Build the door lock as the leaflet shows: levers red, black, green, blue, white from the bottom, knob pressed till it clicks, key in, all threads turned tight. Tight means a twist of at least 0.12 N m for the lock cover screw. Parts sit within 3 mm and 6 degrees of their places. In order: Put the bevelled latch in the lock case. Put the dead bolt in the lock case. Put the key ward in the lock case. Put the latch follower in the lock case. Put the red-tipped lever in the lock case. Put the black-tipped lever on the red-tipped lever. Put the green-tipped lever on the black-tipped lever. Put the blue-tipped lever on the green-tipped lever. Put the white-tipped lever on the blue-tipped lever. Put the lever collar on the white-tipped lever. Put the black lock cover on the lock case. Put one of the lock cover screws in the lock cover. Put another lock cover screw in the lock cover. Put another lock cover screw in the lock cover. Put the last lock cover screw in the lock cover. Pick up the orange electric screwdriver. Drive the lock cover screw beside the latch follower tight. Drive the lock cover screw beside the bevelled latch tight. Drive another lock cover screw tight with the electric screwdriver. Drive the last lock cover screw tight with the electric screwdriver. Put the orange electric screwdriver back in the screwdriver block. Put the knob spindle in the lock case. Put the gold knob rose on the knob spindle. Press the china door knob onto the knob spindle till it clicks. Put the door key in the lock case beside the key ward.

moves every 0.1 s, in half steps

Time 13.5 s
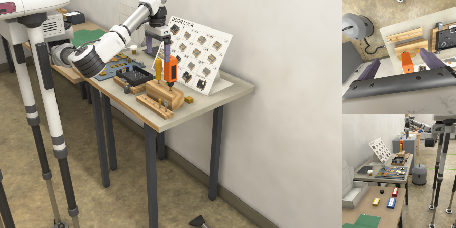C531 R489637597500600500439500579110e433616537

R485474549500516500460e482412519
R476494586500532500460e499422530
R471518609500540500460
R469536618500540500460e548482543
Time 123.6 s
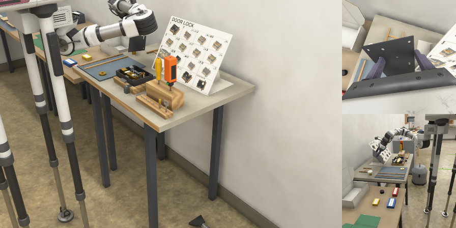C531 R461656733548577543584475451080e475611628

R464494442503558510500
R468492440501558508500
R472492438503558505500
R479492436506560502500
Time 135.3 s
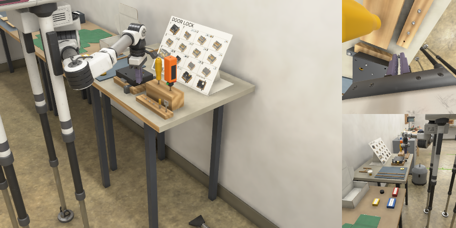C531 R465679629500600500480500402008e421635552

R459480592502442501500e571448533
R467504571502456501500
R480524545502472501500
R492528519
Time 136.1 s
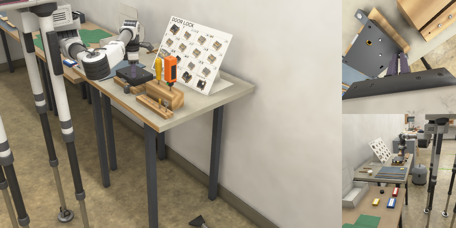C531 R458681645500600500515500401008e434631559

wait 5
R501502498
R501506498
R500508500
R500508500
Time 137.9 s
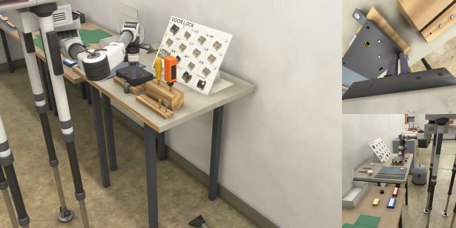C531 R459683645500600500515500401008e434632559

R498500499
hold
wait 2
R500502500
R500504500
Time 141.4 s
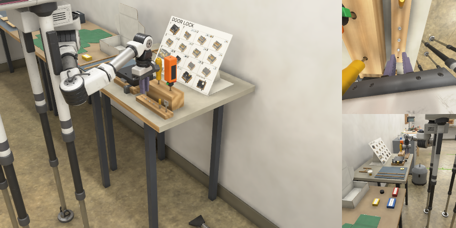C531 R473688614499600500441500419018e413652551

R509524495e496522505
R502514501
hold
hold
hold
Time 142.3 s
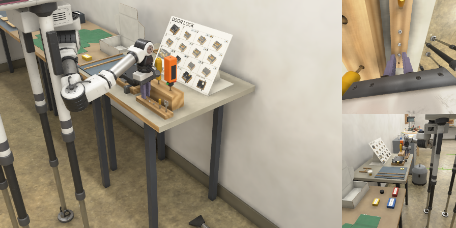C531 R474693614500600500440500420018e412660553

R500520500e497538513
R500510500e499520507
Re500506503
hold
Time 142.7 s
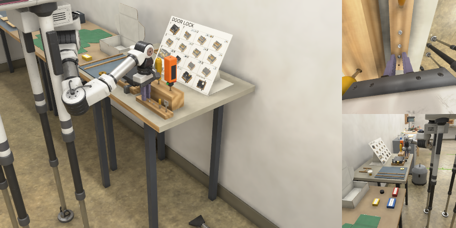C531 R474695614500600500440500420018e411665555

R500500500500498500482
hold
R500500500500500500500
hold
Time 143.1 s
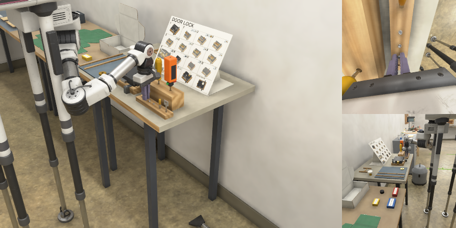C531 R474695614500600500441500419008e411665555

hold
hold
R500482500e505472491
R500460500e509436482
R500424500e512380471
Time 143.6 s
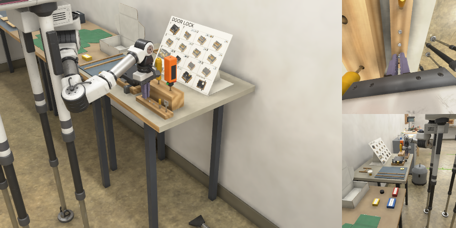C531 R474692614500600500441500419008e412659553

R498396499e507346472
R498376499
R500370503e500354500
R502376520500492503500e501340511
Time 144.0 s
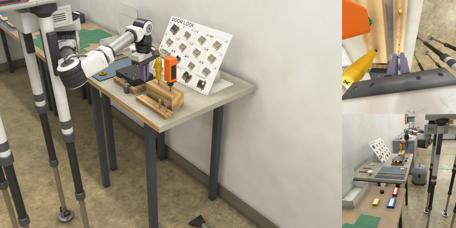C531 R474667614500600500441500419008e413629550

R504396541499482502500e516360525
R505456575500454500500
R507514602500428500500
R509552616502418501500
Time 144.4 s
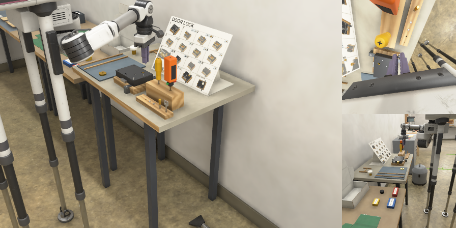C531 R475656628500600499468499405008e424613556

R509562619502420501500
R507564617503424500500
R507566612501430498500
R505568585501446498500
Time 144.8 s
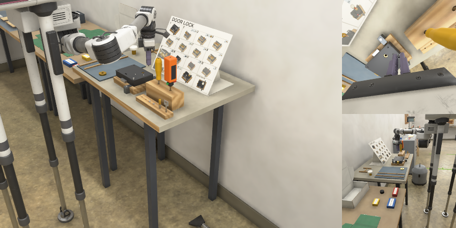C531 R477669653500600499523499403008e446619569

R503566555503462500500
R502552524503480500500
R501534508
R500518500
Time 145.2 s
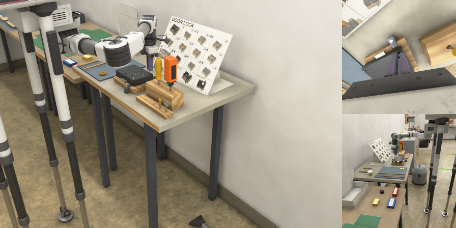C531 R477680660500600500540500408008e452625573

R500506500500500500500
hold
hold
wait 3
R501500498
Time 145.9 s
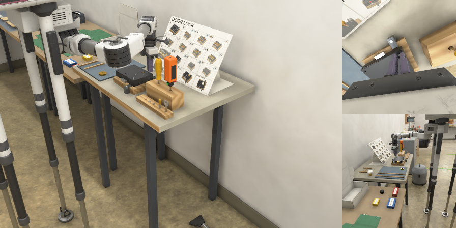C531 R477681660500600500540500408008e452625573

R501502496
R500504497
R500506500
R500506500
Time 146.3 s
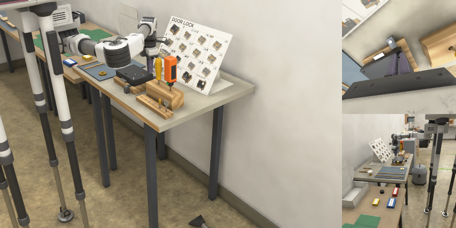C531 R477682660500600500540500408008e452626573

R500506500
R500508500
R500510500
R500514500
R500516500
hold
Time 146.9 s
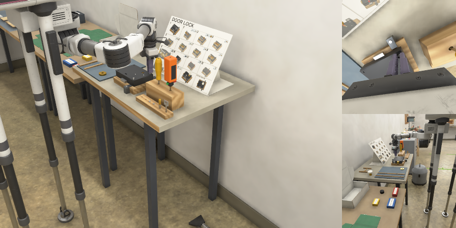C531 R477682660500600500540500408008e452626573

hold
R500510500
R500504503
R499502502
hold
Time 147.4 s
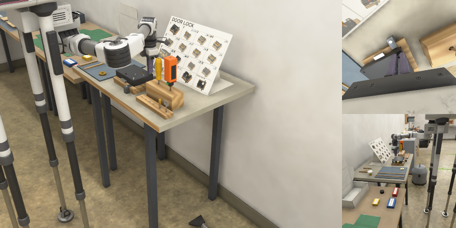C531 R477682660500600500540500408008e452626573

R498502499
hold
hold
R501502498
hold
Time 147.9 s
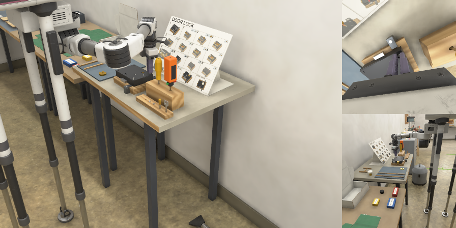C531 R477682660500600500540500408008e452626573

R502502497
R503502500
hold
R503502502
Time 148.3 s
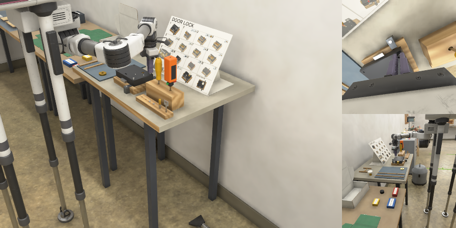C531 R477682660500600500540500408008e452626573

hold
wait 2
R499502502
R498502503
R496502502
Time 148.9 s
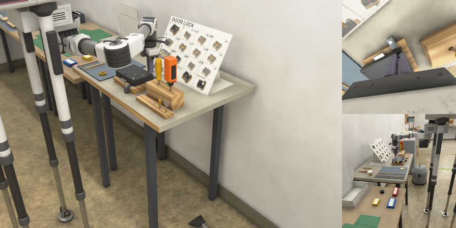C531 R477682660500600500540500408008e452626573

hold
R497502498
R498500496
hold
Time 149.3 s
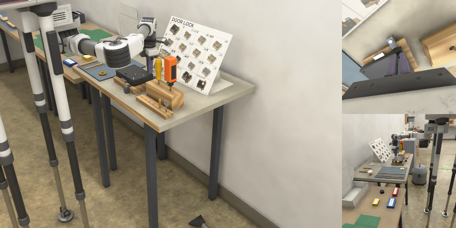C531 R477682660500600500540500408008e452626573

hold
hold
R500502500
R500504500
R500506500
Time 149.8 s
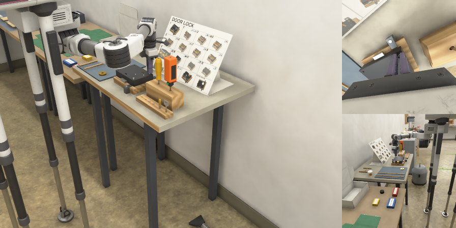C531 R477683660500600500540500408008e452626573

R500506500
R502508501
R502510501
hold
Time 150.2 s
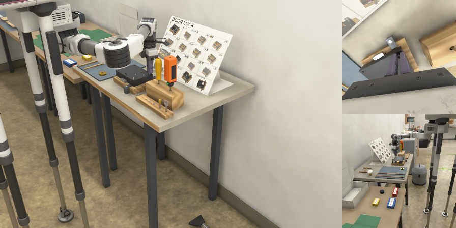C531 R477683660500600500540500408008e452626573

hold
R502506501
R502504501
hold
R500502500
hold
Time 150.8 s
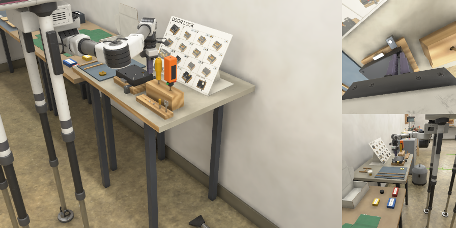C531 R477683660500600500540500408008e452626573

R498502499
hold
hold
R501502498
hold
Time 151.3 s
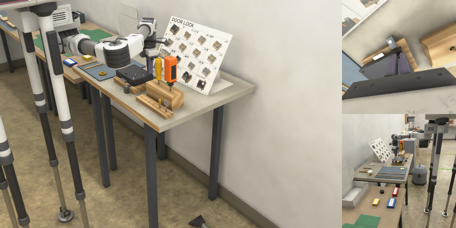C531 R477683660500600500540500408008e452626573

hold
R503502500
hold
R503502502
hold
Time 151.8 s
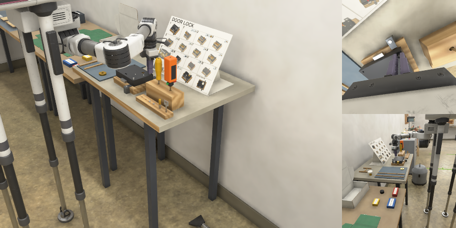C531 R477683660500600500540500408008e452626573

hold
hold
R499502502
hold
R496502502
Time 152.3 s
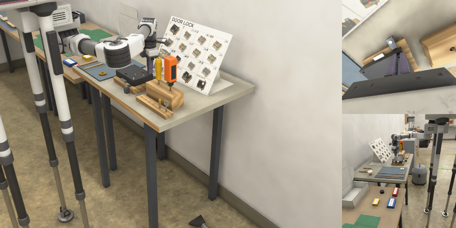C531 R477683660500600500540500408008e452626573

R496500499
R497500498
R498500496
hold
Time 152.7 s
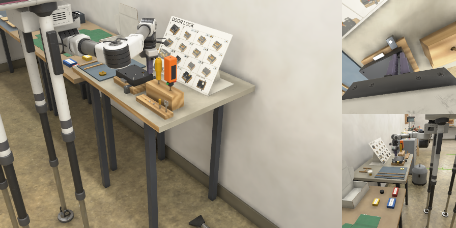C531 R477683660500600501540500408008e452626573

hold
hold
R500502497
R500504497
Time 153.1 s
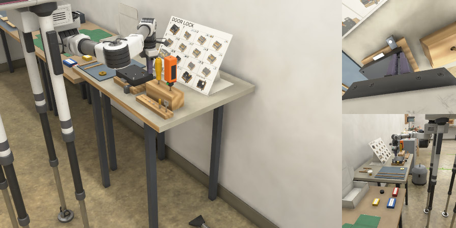C531 R477683660500600501540500408008e451626573

R500506497
R498506499
hold
hold
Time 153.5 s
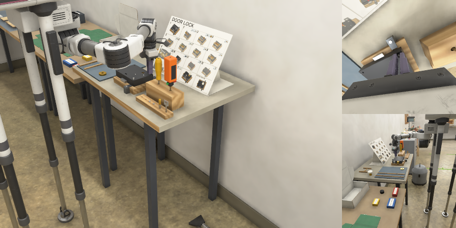C531 R477683660501600501540500408008e452626573

R500490500
R500478500500500500500
Re500500500
R498490499
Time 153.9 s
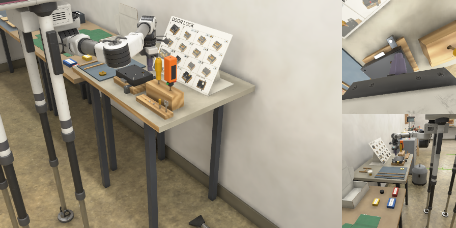C531 R477680660501600501540500408000e452625573

R500506500
hold
hold
R500498500
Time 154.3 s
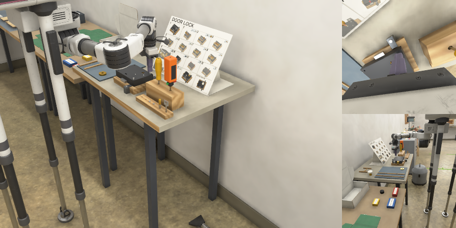C531 R477681660501600501540500408000e452626573

R500490500
R500478500500500500540
R500464500500500500540
R500456500500500500540
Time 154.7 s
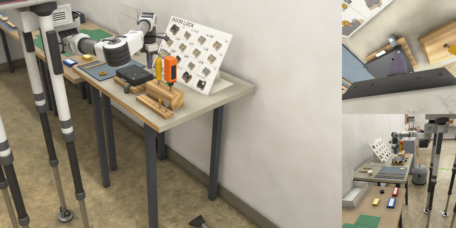C531 R477676660501600501540500408000e452624573

R500462500500500500540
R500476500500500500540
R500490500500500500540
R500498500500500500533
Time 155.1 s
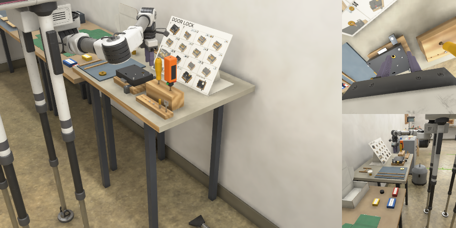C531 R477671660501600501540500408049e451621573

R500500500
hold
hold
R493498489500504500460
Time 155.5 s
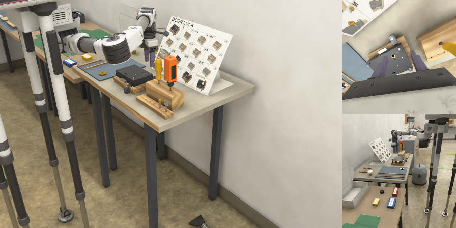C531 R477671660501600501540500408061e451621573

R483496476500510500460
R463492453500520500460
R446490433499528502466
R438486414499536502500
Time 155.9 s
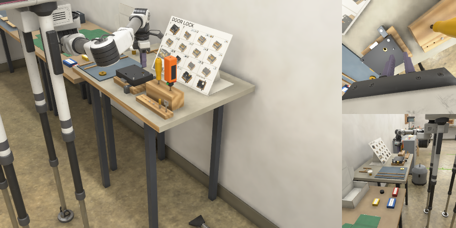C531 R468670649500600500525500403021e442620565

R444484400500542500500e383504429
R468482391500546500500e375510433
R500482386499550502500e385508449
R538484393499550502500e425514472
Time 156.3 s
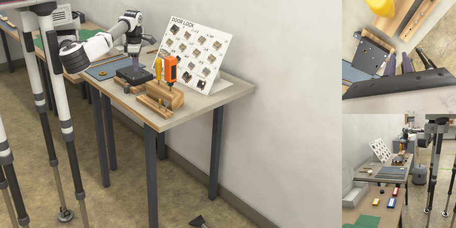C531 R464666626501600500491501400019e417621552

R564490402499546502500e468544485
R570510417499540502500e498558496
R562536434499532502500
R540562458498518499500
